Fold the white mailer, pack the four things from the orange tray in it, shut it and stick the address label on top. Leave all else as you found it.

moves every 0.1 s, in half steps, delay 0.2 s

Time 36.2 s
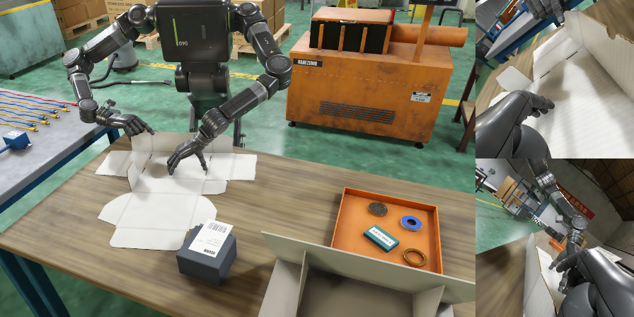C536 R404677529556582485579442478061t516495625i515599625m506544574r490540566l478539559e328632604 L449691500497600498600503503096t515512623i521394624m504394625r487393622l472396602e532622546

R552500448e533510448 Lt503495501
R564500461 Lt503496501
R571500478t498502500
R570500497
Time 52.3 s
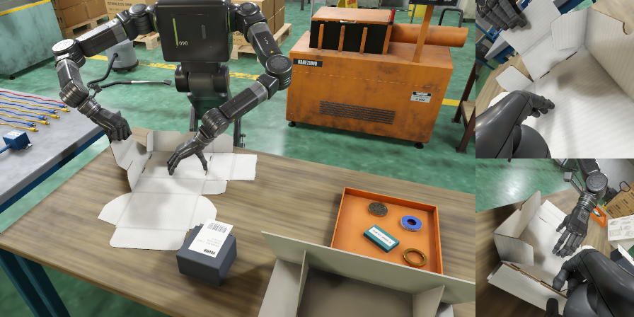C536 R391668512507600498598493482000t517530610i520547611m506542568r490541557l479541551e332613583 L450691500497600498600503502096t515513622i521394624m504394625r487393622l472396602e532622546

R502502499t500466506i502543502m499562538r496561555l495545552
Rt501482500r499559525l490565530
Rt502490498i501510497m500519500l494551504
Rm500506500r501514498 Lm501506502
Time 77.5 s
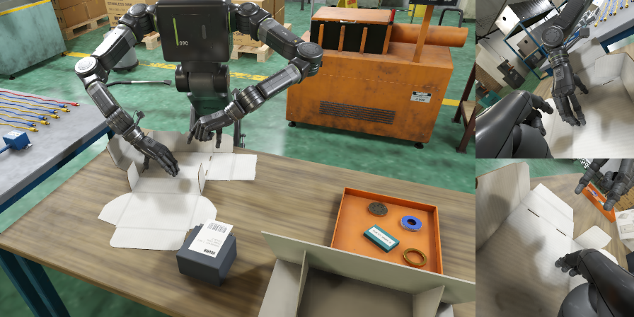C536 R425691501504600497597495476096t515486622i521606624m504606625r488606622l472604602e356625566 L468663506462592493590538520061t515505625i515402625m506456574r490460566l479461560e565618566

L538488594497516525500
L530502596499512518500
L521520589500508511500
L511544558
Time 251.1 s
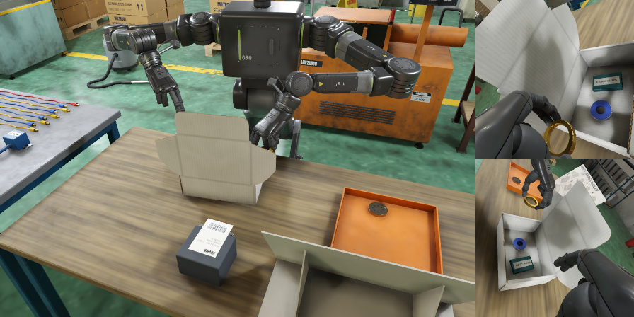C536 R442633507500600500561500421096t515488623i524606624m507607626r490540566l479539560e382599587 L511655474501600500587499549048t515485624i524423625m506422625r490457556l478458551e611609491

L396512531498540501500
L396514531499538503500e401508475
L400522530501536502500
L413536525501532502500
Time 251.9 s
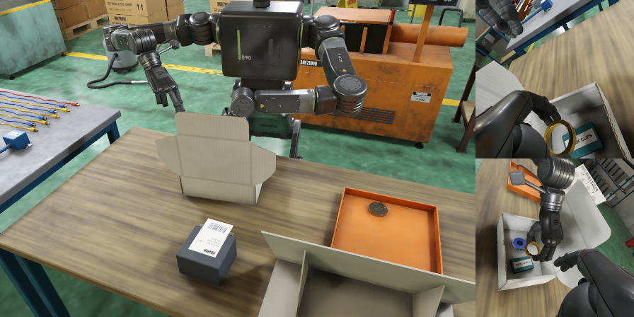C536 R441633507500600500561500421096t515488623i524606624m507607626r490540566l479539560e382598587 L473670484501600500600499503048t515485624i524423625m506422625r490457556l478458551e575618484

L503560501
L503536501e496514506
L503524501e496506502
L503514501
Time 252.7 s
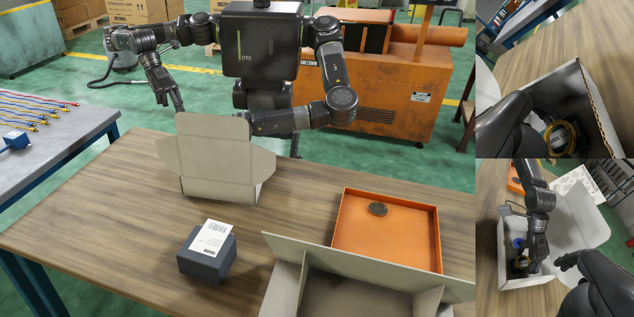C536 R442633507500600500561500421096t515488623i524606624m507607626r490540566l479539560e382599587 L473687484500600500600500503048t515485624i524423625m506422625r490457556l478458551e574626487

hold
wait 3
L504496500
hold
hold
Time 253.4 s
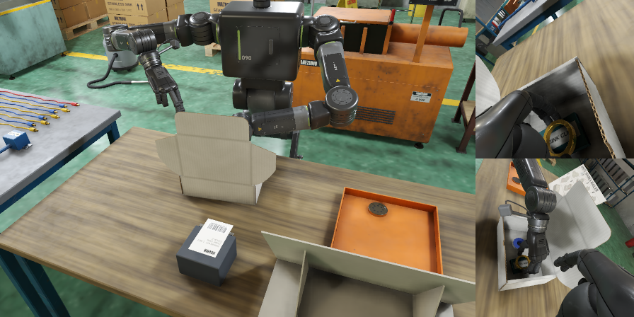C536 R442633507500600500561500421096t515488623i524606624m507607626r490540566l479539560e382599587 L473687484500600500600500502048t515485624i524423625m506422625r490457556l478458551e574626486

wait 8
Rt500507501i500495501m500498499 Lt500486498i499507499m500508498
Rt500510501i500492501m500495499 Lt500495500i500503500m500503500
Rt500509501i500493501m500495500 Lt500501500i500499500m500499500
Rt500507500i500495500m500494500 Lt500501500
Rt500506500i500495500m500494500 Lt500501500i500498500m500498500
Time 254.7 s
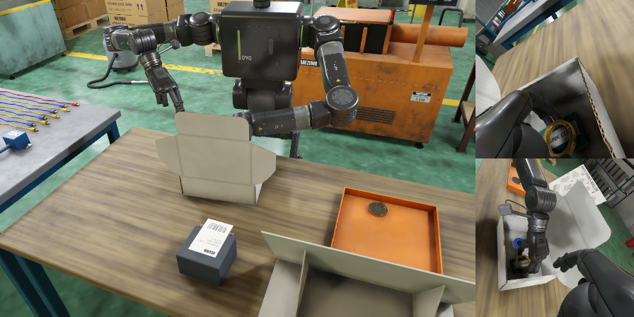C536 R442633507500600500561500421090t515496624i524599625m507603625r490540566l479539560e382599587 L473687484500600500600500502049t515486624i524423625m506421626r490457556l478458551e574626486

Rt500506500i500496500m500494500 Lt500502500i500497500m500498500
Rt500507500i500495500m500494500 Lt500505500i500494500m500495500r500500501l500501501
Rt500507500i500495500m500494500 Lt500509500i500489500m500490500r500501504l500502503
Rt500506500i500495500m500495500 Lr501503505l501502505
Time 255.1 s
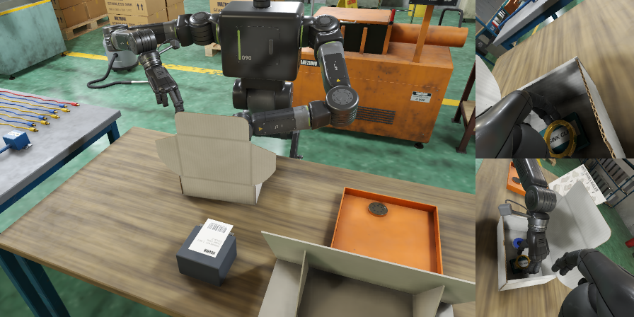C536 R442633507500600500561500421076t515503624i524593625m506596625r490540566l479539560e382599587 L473686484500600500600500502054t515489624i524420625m506419626r490457556l478458551e574626486

Rt500505500i500495500m500495500 Li500495500r500502506l501503504
Rt500505500i500495500m500495500 Lr500501503l501501504
Rt500504500i500495500m500495500 Lr500500502l500500504
Rt500504500i500495500m500495500 Lr500500502
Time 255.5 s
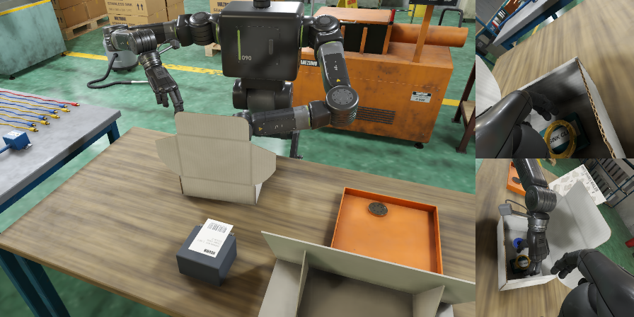C536 R442633507500600500561500421060t515511624i524586625m506588625r490540566l479539560e382599587 L473686484500600500600500502072t515497624i524410626m506410626r490460562l479461556e574626486

Rt500503500i500495500m500495500 Lr500500502
Rt500503500i500495500m500495500 Lr500500502l501500501
Rt500503500i500495500m500495500 Lr500500502
Rt500503500i500495500m500495500
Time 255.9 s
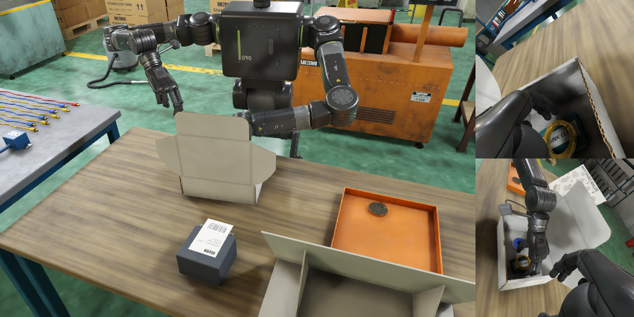C536 R442633507500600500561500421051t515515624i524580625m506582625r490540566l479539560e382599587 L473686484500600500600500502072t515497624i524410626m506409626r490460564l478461559e574626486

Rt500503500i500495500m500495500
Rt500503500i500495500m500495500
Rt500503500i500495500m500496500
Rt500503500i500495500m500496500
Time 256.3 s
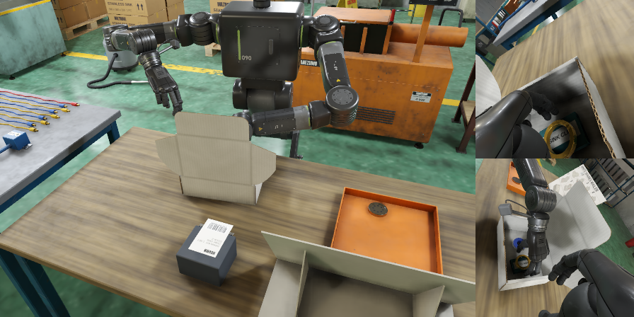C536 R442633507500600500561500421041t515519624i524574625m506576625r490540566l479539560e382599587 L473686484500600500600500502072t515497624i524410626m506409626r490460566l479461560e574626486

Rt500504500i500495500m500496500
Ri500495500m500496500
Rt500504500i500495500m500496500
Rt500504500i500494500m500496500
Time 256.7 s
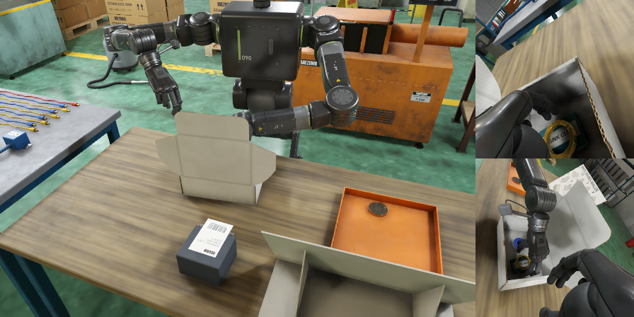C536 R442633507500600500561500421032t515523624i524568626m506571625r490540566l479539560e382599587 L473686484500600500600500502072t515497624i524410626m506409626r490460566l479461560e574626486

Rt500504500i500494500m500496500
Rt500504500i500494500m500496500
Rt500504500i500494500m500496500
Rt500504500i500494500m500496500
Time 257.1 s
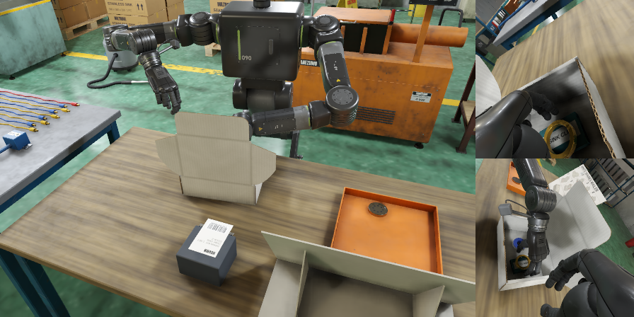C536 R442633507500600500561500421021t515527624i524560626m506566625r490540566l479539560e382599587 L473686484500600500600500502072t515497624i524410626m506409626r490460566l479461560e574626486

Rt500504500i500494499m500496500
Rt500504500i500494499m500496500
Rt500504500m500496500
Rt499504500i500498500m500496500
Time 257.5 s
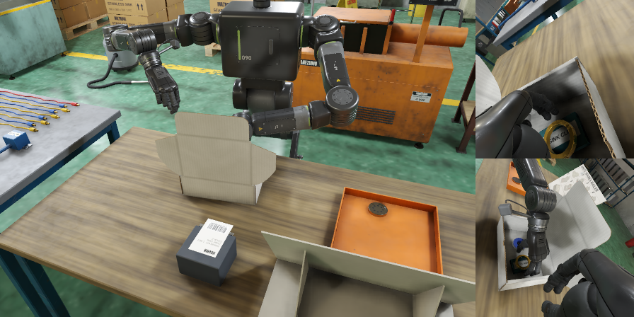C536 R442633507500600500561500421010t515532624i524553625m506561625r490540566l479539560e382599587 L473686484500600500600500502072t515497624i524410626m506409626r490460566l479461560e574626486

Rt499505500m500495500
Rt500505500m500495500
Rt500505500m500495500
Rt500505500m500496500
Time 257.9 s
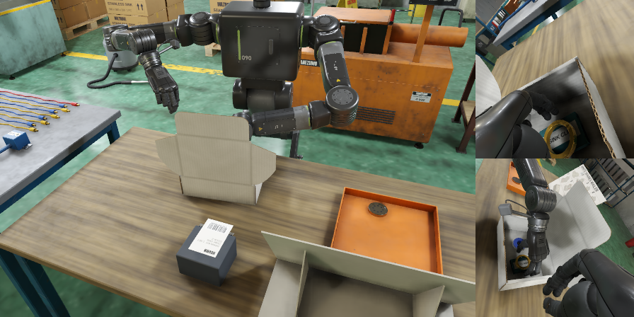C536 R442633507500600500561500421001t515537624i524550625m506555625r490540566l479539560e382599587 L473686484500600500600500502072t515497624i524410626m506409626r490460566l479461560e574626486

Rt500502500i499499500m500499500 L502496499
Rt501507498i499497499m500497499r500500498l500500499 L502488499
Rt501512495i498494498m499495497r500500497l501500497 L503452501
Rr500500497 L501414502
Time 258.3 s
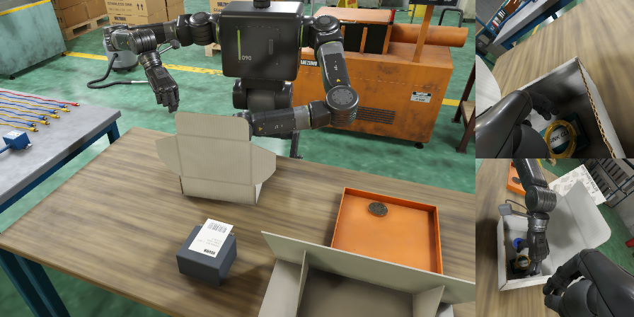C536 R442633507500600500561500421000t515541625i524551625m506552625r490540566l479539560e382599587 L473686484500600500600500502072t515497624i524410626m506409626r490460566l479461560e574625486

Rt500503499i499498499m500499499r500500497l501501497 L501390502
Rr500500497l500500498 L506392500
Rr500500497l500500498 L541422490500498500500
Rr500501498l500501499 L582458479500494500500e580470500
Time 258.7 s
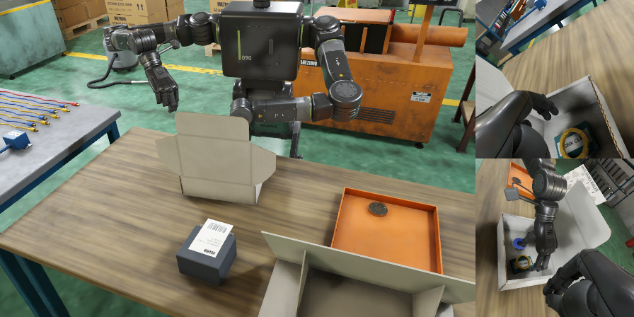C536 R442633507500600500561500421000t515542624i523550625m506551625r490540562l479540556e382599587 L473668484500600500600500502072t515497624i524410626m506409626r490460566l479461560e575616483

L607478472500492500500e601476509
L609480471500492500500
L607480472502494499500
L605480472502494499500
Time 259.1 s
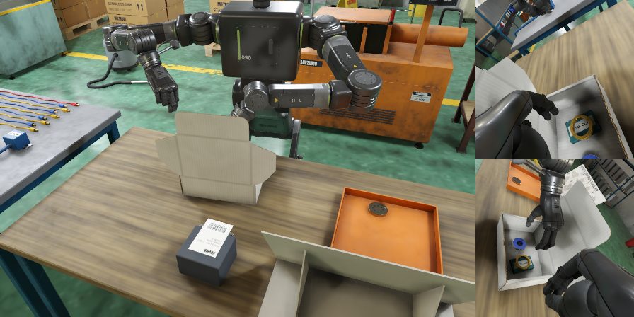C536 R442633507500600500561500421000t514542624i523550625m506551625r490541560l479540555e382599587 L490660480500600499600500507072t515497624i524410626m506409626r490460566l479461560e595611485

L606480470500494500500
L605480470500494500500
L606480470502492499500
L609482471501492497500e579474550
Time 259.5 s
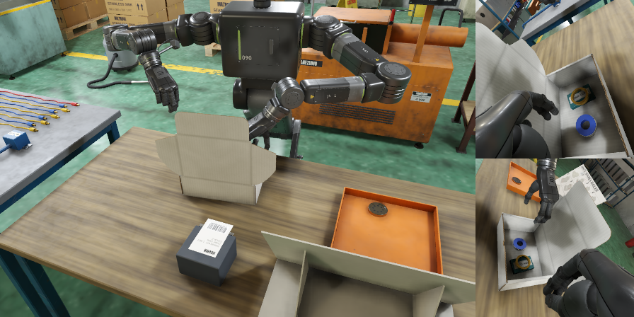C536 R442633507500600500561500421000t514542624i523550625m506551625r490541560l479541555e382599588 L512655474499600500599501511072t515497624i524410626m506409626r490460566l479461560e615608493

L606488470499494498500e571474551
L606494468500494500500
L603502467502492499500
L604508464502492499500
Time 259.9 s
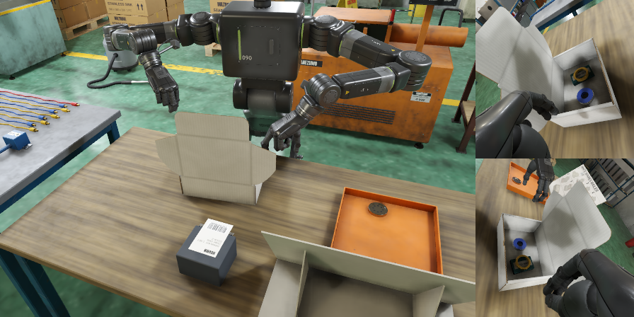C536 R442633507500600500561500421000t514542624i523550625m506551625r490541560l479541555e382599588 L535652468500600499599500517072t515497624i524410626m506409626r490460566l479461560e630604505

L603512462500494500500
L603516462499494498500
L604516464499492498500
L602514463500492500500
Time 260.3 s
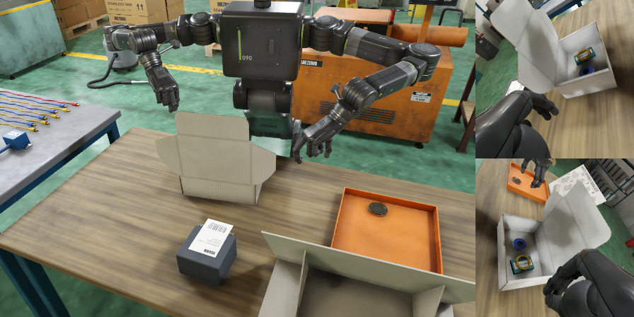C536 R442633507500600500561500421000t514542624i523550625m506551625r490541560l479541555e382599588 L557654460499600500598501522072t515497624i524410626m506409626r490460566l479461560e639602515

L602516463500492500500
L603516462499492498500
L602518463499494498500
L598526465500494500500e505494507
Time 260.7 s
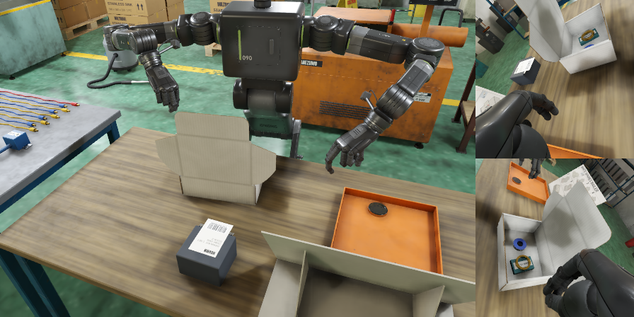C536 R442633507500600500561500421000t514542624i523550625m506551625r490541560l479541555e382599588 L579658453500600500596500527072t515497624i524410626m506409626r490460566l479461560e643601522

L581550471500494500500
L558568478
L530554490501498497500
L509522496
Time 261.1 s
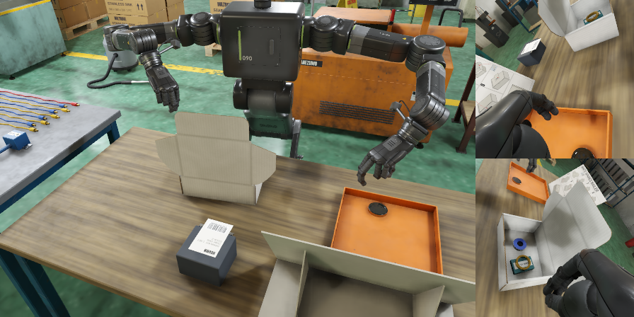C536 R442633507500600500561500421000t514542624i523550625m506551625r490541560l479541555e382599587 L598666446499600500595501531072t515497624i524410626m506409626r490460566l479461560e643602522

hold
hold
hold
L500498500
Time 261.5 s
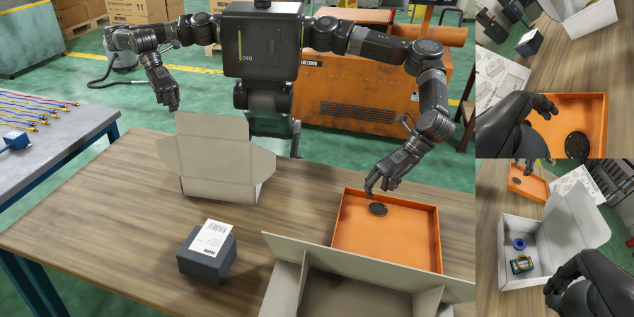C536 R442633507500600500561500421000t514542624i523550625m506551625r490541560l479541555e382599587 L600672445500600500595500532072t515497624i524410626m506409626r490460566l479461560e643603521

L500512500
L499538498
L499558498
L499564498
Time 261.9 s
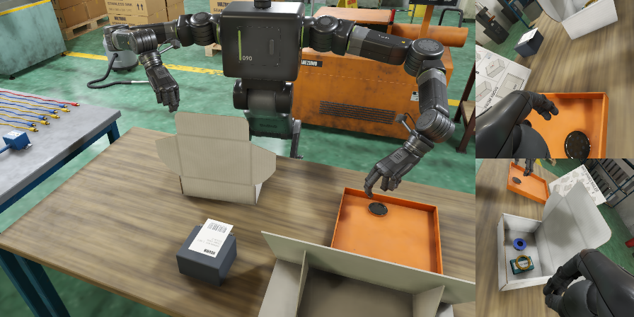C536 R442633507500600500561500421000t514542624i523550625m506551625r490541560l479541555e382599587 L601674445500600500595500532072t515497624i524410626m506409626r490460566l479461560e642604521

L500556500
L498542501
L500528500
L500520500
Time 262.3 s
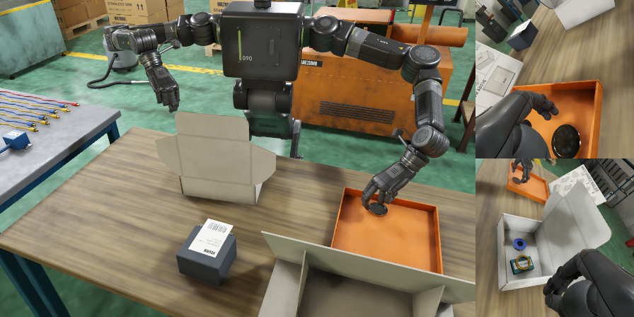C536 R442633507500600500561500421000t514542624i523550625m506551625r490541560l479541555e382599587 L601686445500600501595500532072t515497624i524410626m506409626r490460566l479461560e640609518

L500512500
hold
hold
Lt500497500i500501500m500502500
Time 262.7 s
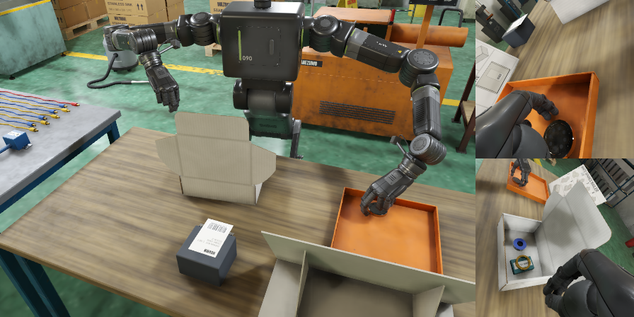C536 R442633507500600500561500421000t514542624i523550625m506551625r490541560l479541555e382599587 L601690445500600500595500532072t515497624i524410626m507410625r490460566l479461560e639611518

Lt500495500i500504500m500505500
Lt500495500
Lt500495500i500504500m500505500
Lt500495500i500504500m500505500
Lt500496500i500504500m500505500
Lt500496500i500505500m500505500
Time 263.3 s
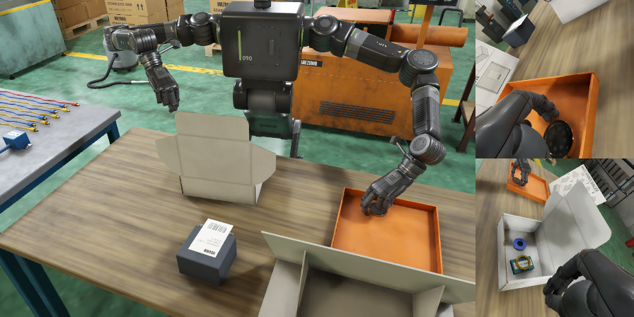C536 R442633507500600500561500421000t514542624i523550625m506551625r490541560l479541555e382599587 L601690445500600500595500532062t515491624i524414626m506414625r490460566l479461560e639611518

Lt500496500i500505500m500505500
Lt500496500i500505500m500505500
L498500501t500501500i500505500m500505500
Li500505500m500499500
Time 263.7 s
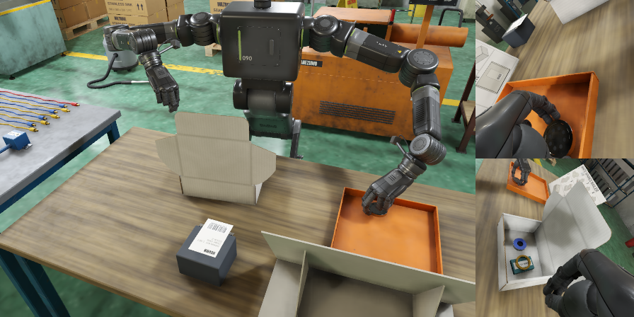C536 R442633507500600500561500421000t514542624i523550625m506551625r490541560l479541555e382599587 L601690445500600500595500532052t515487624i524421626m506419625r490460566l479461560e639611518

Li500505500m500499500
Li500502500
Lt500493500i499503500m500504500l500500499
Lt501486499i499506499m500507499r500500497l500500497
Lt501481497i499509498m500509498
L500498500i499510498r500500497l501500497
L500476500t501482497i499511498m500510498r500500497l501499498
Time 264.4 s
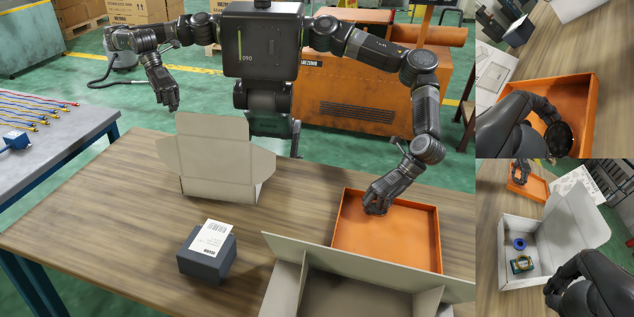C536 R442633507500600500561500421000t514542624i523550625m506551625r490541560l479541555e382599587 L600690445500600500595500532050t515487624i524423626m506421625r490460564l479461558e639611518

L500446500l501499498
L497414499t501482498r500500497l500500498
L494396502
L480392508500502500500m500509498r500499497l500500498
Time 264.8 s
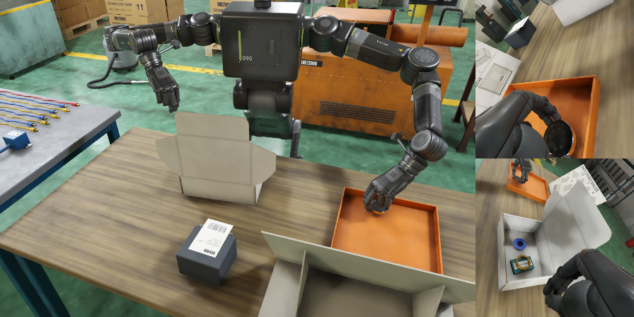C536 R442633507500600500561500421000t514542624i523550625m506551625r490541560l479541555e382599587 L601683445500600500595500532049t515487624i524423625m506422625r490460561l479460555e641607520

L458404515500504500500
L431428526500506500500e504480505
L410454534500506500500i499509499r499499498l500499498e498486496
L399470539501508502500e493494488
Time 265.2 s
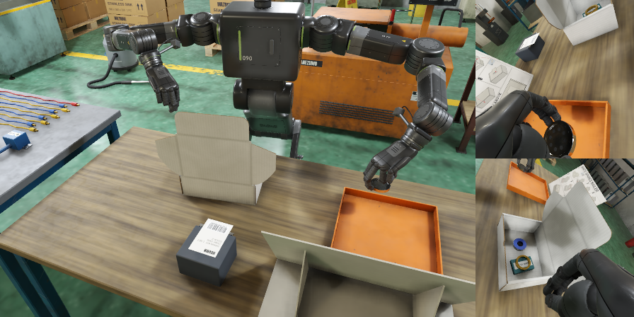C536 R442633507500600500561500421000t514542624i523550625m506551625r490541560l479541555e382599587 L595662447500600500595500530049t515487624i524424625m506422625r490459558l479460553e644601523

L399478539501508502500e491500482
L398478537500508500500r500498499l500499499
L397480540500508500500
L396480540501510502500
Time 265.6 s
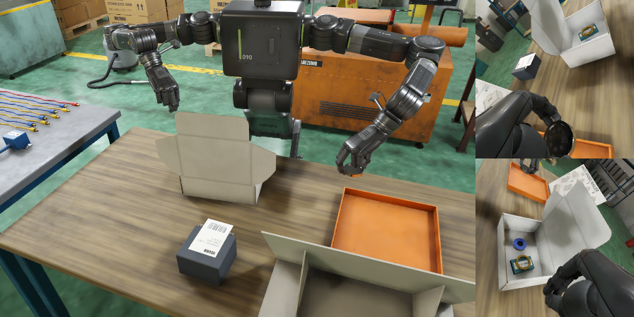C536 R442633507500600500561500421000t514542624i523550625m506551625r490541560l479541555e382599587 L574657455500600500597500525049t515487624i524424625m506422625r490459556l478459551e642601519

L397482540501510502500
L397486538500508500500
L396492536500508500500
L395502534501508502500e445510445
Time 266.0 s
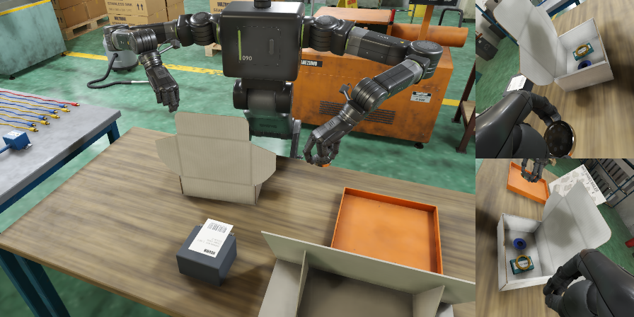C536 R442633507500600500561500421000t514542624i523550625m506551625r490541560l479541555e382599587 L552653463500600500598500518049t515487624i524424625m506422625r490457556l478458550e636603511

L397510533501508502500e441510446
L396512531500508500500
L396514531500508500500
L396514531498508501500
